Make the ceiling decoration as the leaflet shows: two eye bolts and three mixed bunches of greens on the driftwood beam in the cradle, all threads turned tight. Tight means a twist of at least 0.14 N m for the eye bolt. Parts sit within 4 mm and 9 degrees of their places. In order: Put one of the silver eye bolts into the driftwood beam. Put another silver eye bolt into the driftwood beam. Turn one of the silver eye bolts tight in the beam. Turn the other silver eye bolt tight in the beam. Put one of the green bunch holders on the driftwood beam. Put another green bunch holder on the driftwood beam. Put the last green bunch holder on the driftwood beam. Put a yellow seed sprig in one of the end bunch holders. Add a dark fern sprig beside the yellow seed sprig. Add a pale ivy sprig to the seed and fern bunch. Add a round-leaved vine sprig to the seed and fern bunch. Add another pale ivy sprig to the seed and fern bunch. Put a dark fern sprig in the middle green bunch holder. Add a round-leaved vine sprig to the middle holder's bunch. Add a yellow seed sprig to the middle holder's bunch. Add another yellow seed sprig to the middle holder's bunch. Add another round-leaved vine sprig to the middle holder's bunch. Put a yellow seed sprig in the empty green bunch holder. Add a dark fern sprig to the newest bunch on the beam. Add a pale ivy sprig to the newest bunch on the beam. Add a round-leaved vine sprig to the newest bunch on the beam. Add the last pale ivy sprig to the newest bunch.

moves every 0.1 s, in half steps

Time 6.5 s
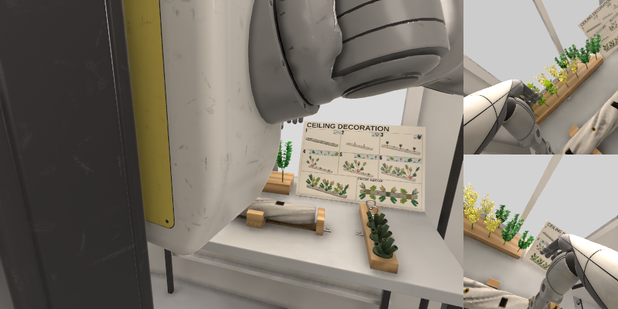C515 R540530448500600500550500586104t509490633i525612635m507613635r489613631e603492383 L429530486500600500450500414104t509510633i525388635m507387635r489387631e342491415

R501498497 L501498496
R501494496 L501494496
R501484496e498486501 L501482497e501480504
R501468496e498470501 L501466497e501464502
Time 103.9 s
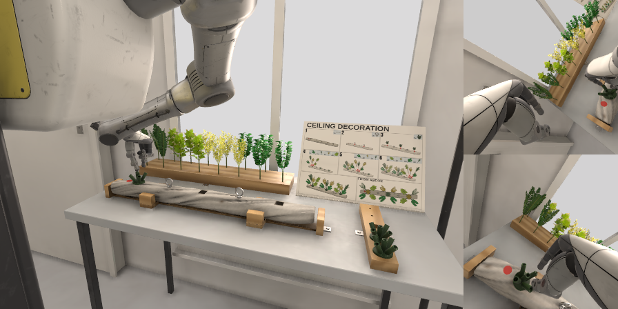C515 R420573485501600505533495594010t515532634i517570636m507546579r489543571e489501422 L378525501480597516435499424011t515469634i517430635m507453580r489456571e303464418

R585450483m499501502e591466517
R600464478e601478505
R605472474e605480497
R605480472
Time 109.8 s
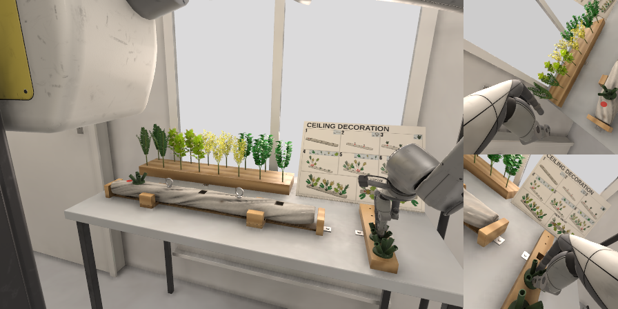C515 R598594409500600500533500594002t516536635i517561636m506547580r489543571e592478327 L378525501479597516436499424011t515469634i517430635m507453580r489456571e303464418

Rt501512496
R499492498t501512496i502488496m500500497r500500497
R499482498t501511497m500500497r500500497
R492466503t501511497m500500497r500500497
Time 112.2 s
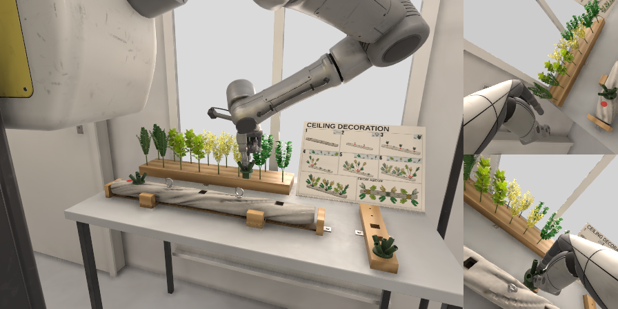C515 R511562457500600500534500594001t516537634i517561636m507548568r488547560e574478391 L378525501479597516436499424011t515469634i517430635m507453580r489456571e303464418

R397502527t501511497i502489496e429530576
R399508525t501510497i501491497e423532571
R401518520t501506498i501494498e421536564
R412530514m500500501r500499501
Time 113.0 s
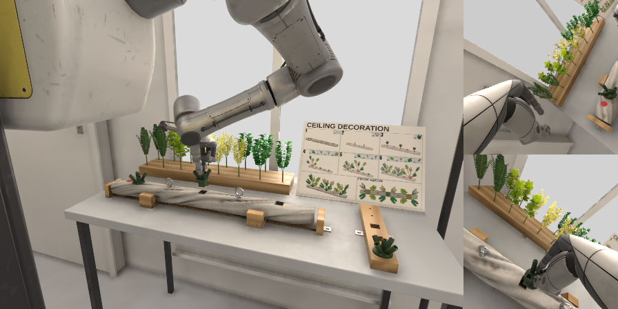C515 R477574464501600499534500594001t516538634i518561636m507548569r489546562e547494410 L378525501479597516436499424011t515469634i517430635m507453580r489456571e303464418

Rt501510497
Rt501507498i501493498r500500499
Rt501505499i501495499m500500501r500499501
Rm500500502r500499502
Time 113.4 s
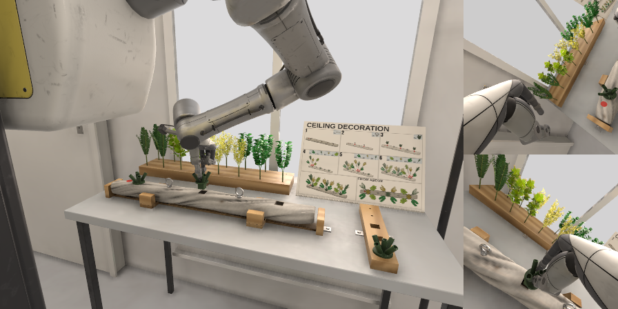C515 R476575464500600500534500594001t516537634i517561636m507548569r489546561e547495410 L378525501479597516435499424011t515469634i517430635m507453580r489456571e303464418

hold
R503498497m500499502r500499502
R504498494
hold
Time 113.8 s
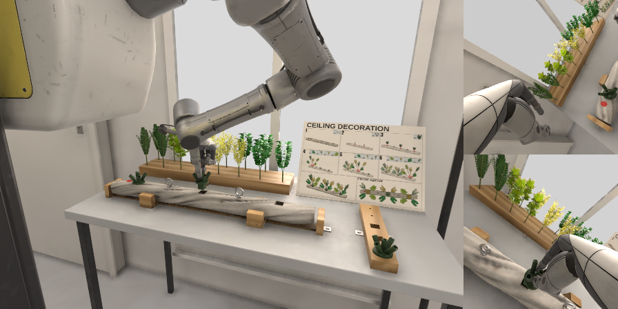C515 R477575464500600500534500594001t516537634i517561636m507547571r489545564e547495410 L378525501479597516436499424011t515469634i517430635m507453580r489456571e303464418

hold
hold
R502506499506500498500e494502502
R503512501509498497500
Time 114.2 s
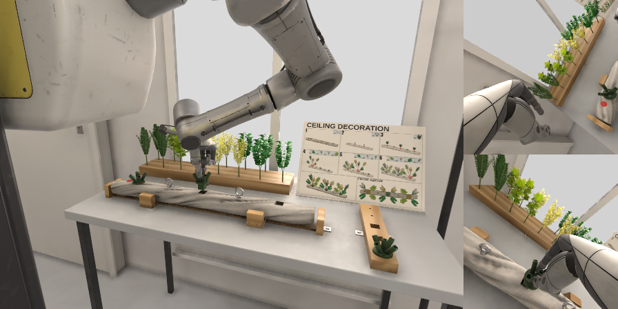C515 R477576464501600501534499594001t516537634i518561636m507547572r489545564e547495410 L378525501479597516435499424011t515469634i517430635m507453580r489456571e303464418

R502514499
R501512497
R501514497
R501518497
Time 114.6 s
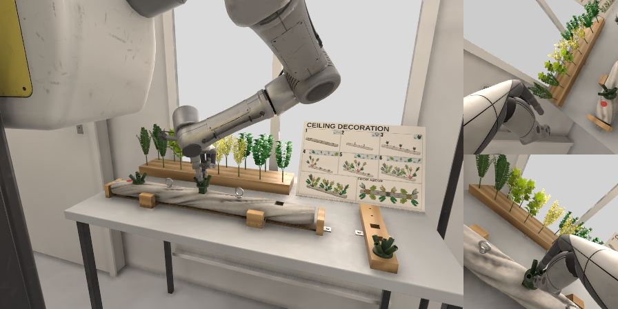C515 R477579464502600504533496594001t516537634i518561636m507547572r489545564e546497409 L378525501479597516435499424011t515469634i517430635m507453580r489456571e303464418

R501520497
R501518497
R501514497
R501510497
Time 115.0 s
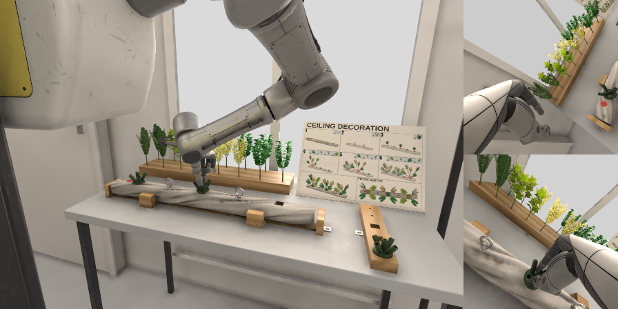C515 R477583464502600504533496594001t516537634i518561636m507547572r489545564e545500409 L378525501479597516435499424011t515469634i517430635m507453580r489456571e303464418

R501506497
hold
hold
hold
Rt500503499i500497499
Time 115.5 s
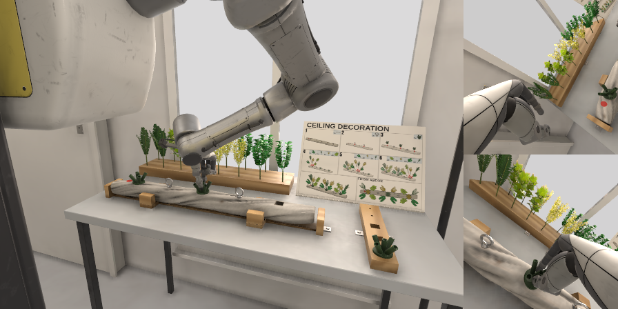C515 R477584464502600504533496594001t516537634i518561636m507547572r489545564e545501408 L378525501479597516435499424011t515469634i517430635m507453580r489456571e303464418

Rt500499500i500499500
Ri500501500
hold
Rt500499500i500502500
